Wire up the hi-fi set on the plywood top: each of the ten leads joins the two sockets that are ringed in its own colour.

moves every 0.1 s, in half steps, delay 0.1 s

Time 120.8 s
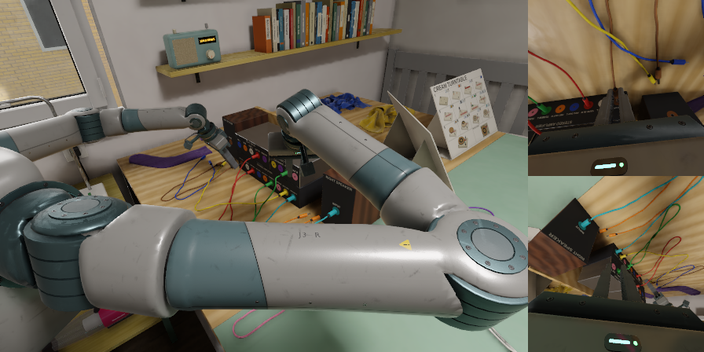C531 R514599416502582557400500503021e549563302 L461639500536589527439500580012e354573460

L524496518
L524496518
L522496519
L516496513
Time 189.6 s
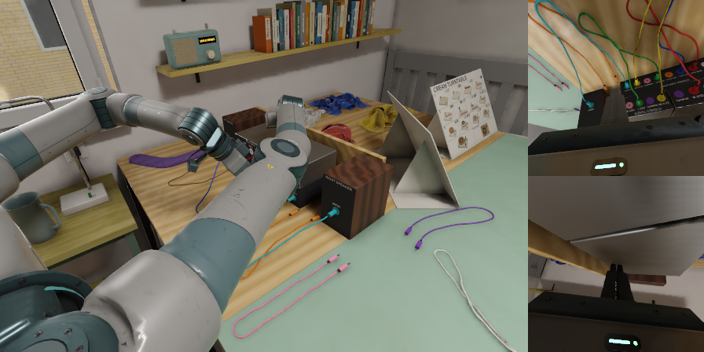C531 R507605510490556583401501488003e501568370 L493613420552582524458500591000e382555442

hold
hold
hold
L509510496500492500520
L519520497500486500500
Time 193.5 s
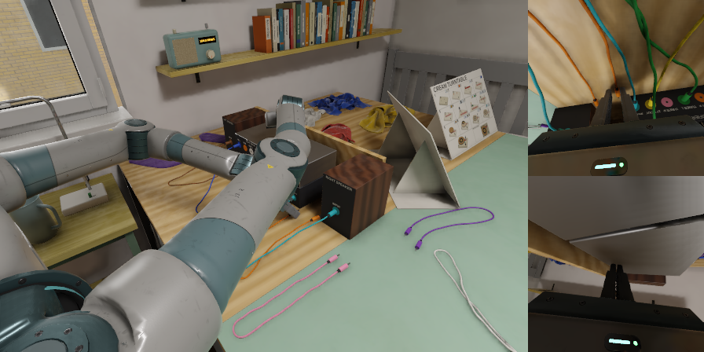C531 R507605510490556583401501488003e501568370 L514645429546582534441500581020e404576434

hold
hold
hold
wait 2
L493484493
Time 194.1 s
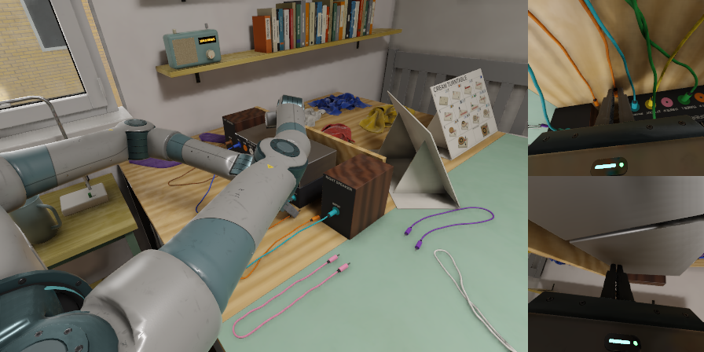C531 R507605510490556583401501488003e501568370 L514645429546582534441500581010e404576434

L481466486e493476507
L462440480e477462516
L444422477e460450522
L428408478e446442527
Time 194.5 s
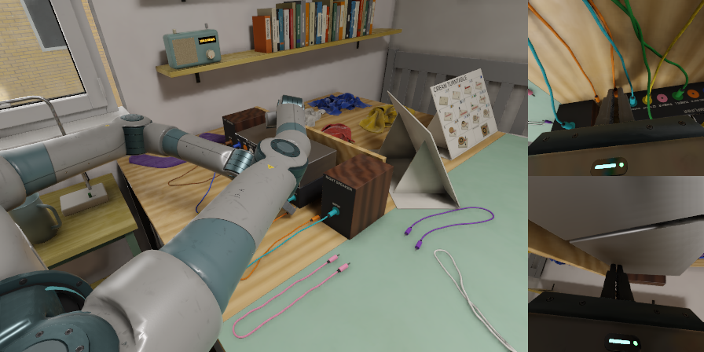C531 R507605510490555583401501488003e501568370 L512641427547582534441500581010e402573435

L420400481
L417398483
L415398485
L415398485
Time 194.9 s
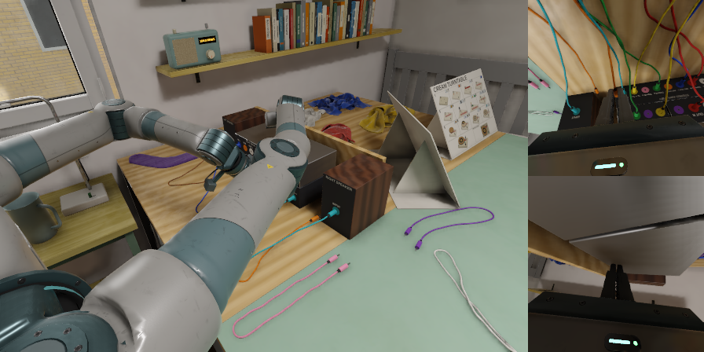C531 R507605510490556583401501488003e501568370 L499625424547581534441500581010e392563440

L412398484500498500500e434432513
L412398487
L411402492
L414418519
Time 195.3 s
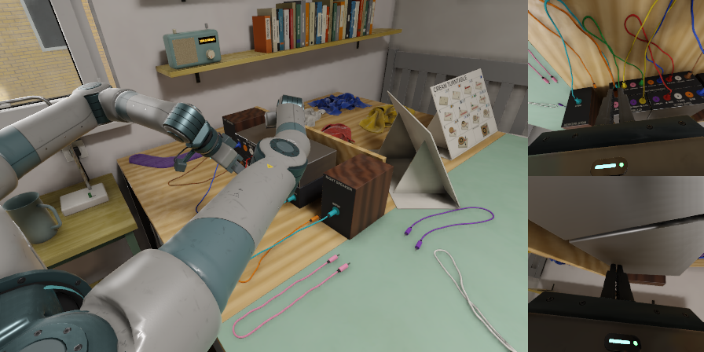C531 R507605510490556583401501488003e501568370 L484608422547581534441500581010e380551442

L415438549
L423466583
L429486603e390506501
L437498614e395512498
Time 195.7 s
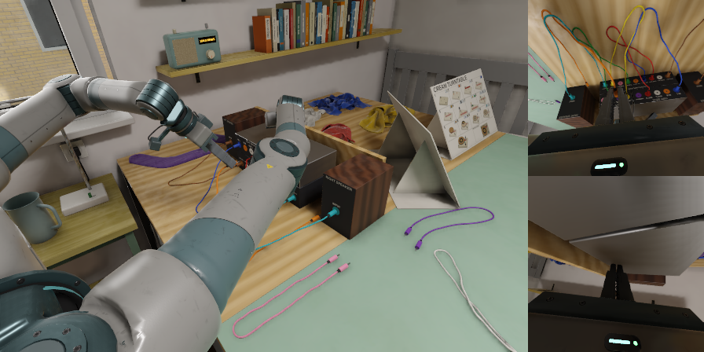C531 R507605510490556583401501488003e500568370 L470596428547581534441500581010e363546444

L441502617501498502500
L441504617
L441506617
L444508617
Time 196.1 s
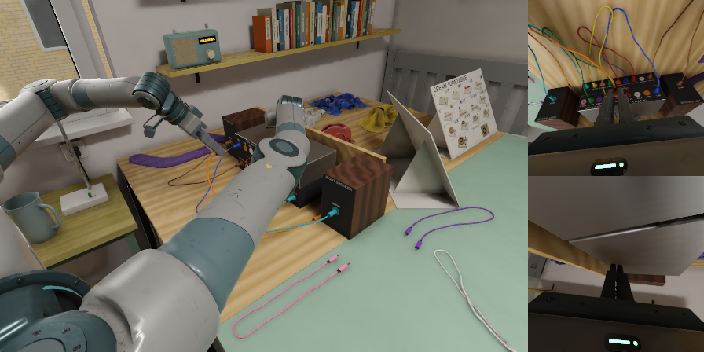C531 R507605510490556583401501488003e501568370 L458597451546582534440500580010e346548443

L452514616
L481532612e482522498
L511550603502498499500
L541570593
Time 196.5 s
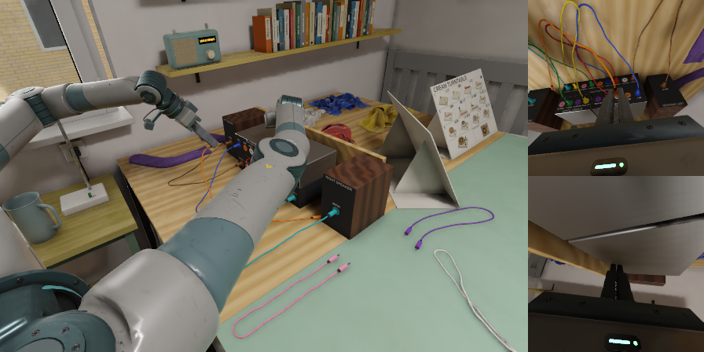C531 R507605510490556583401501488003e501568370 L451600471546582534440500580010e336552442

L556576583
L561570573
L556558561
L545538542
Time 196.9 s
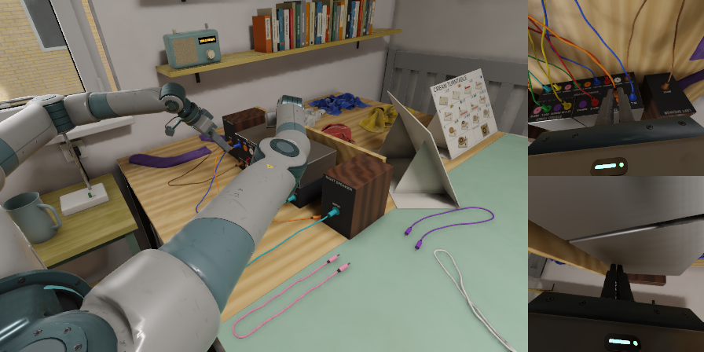C531 R507605510490556583401501488003e501568370 L460613485546582534440500580010e344558444

L535520527
L523506513
L515502504
L507500500
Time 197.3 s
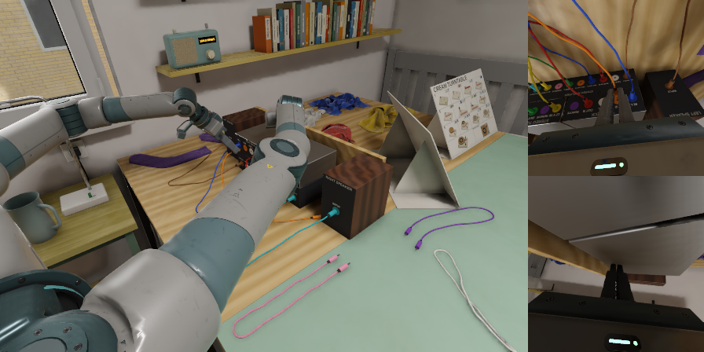C531 R507605510490556583401501488003e501568370 L465617491546582535440500580010e352561445

hold
hold
hold
hold
hold
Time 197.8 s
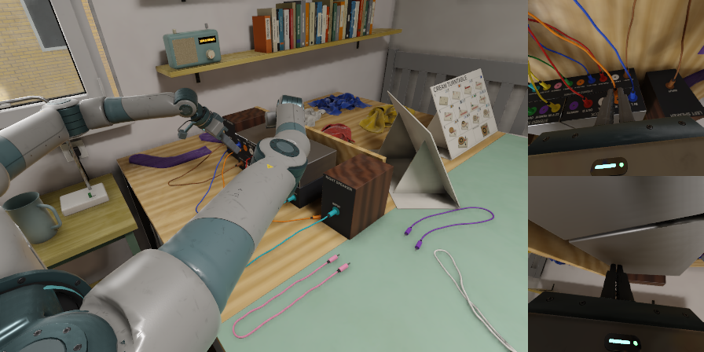C531 R507605510490556583401501488003e501568370 L466617491546582535440500580010e352561445

hold
L502496496
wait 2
R499508491 L506498501e516496502
R499514491 L511498505500498500500
R499520491 L514498507
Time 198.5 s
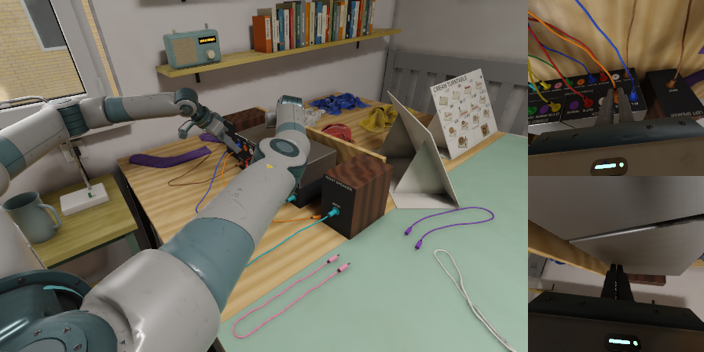C531 R507605510490555583401501488003e501568370 L466617491546582535440500580010e353561445

R499526488 L513498508
L511500509
L511500509
L513500508
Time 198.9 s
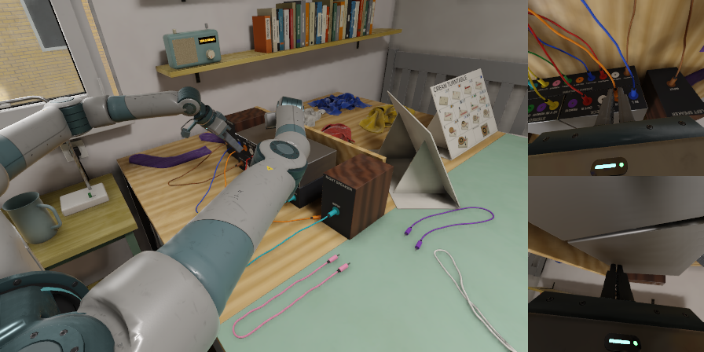C531 R507605510490554584401501488003e501569369 L468617492546582535439500579010e356560445

hold
hold
hold
L503498501
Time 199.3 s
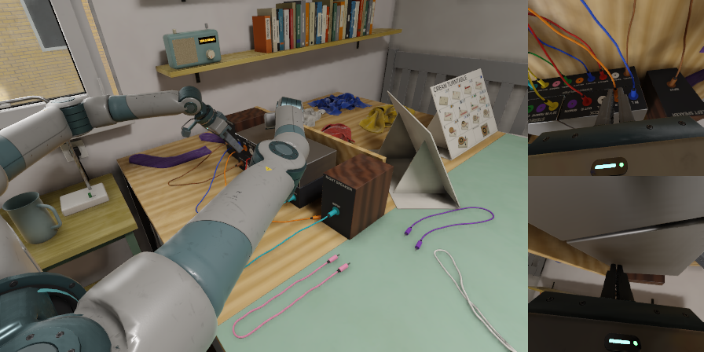C531 R506605510490554584401501488003e501569369 L468617492545583534439500579010e357560445

L496498498
L495498496
hold
R501526490
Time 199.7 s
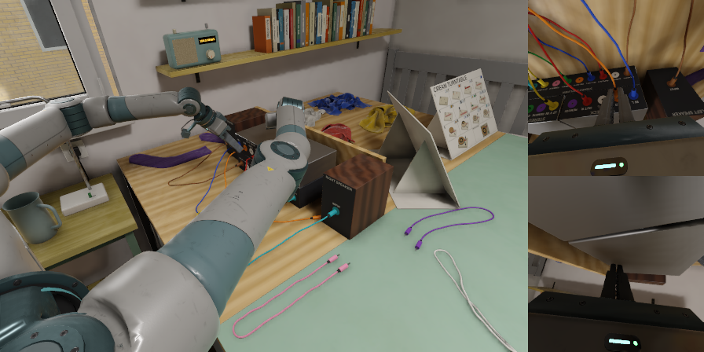C531 R507605510490554584401501488003e501569369 L468617492546582535439500579010e356561445

hold
hold
hold
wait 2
L501500502
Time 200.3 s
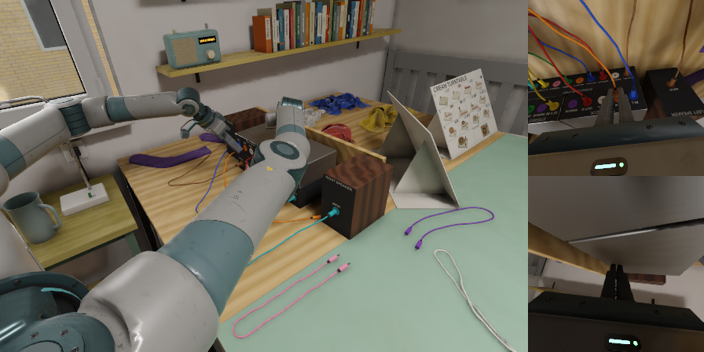C531 R507605510490554584401501488003e501569369 L468617492546582535439500579010e355561445

hold
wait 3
L503500501
L504500502
L507500503
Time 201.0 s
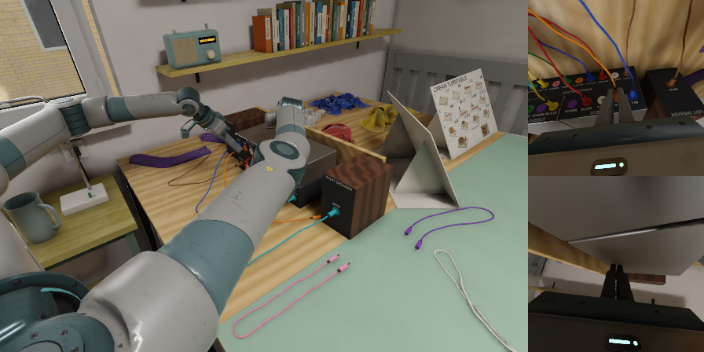C531 R507605510490554584401501488003e501569369 L468617492546582535439500579010e355561445

L507500503
L507500503
L507500503
hold
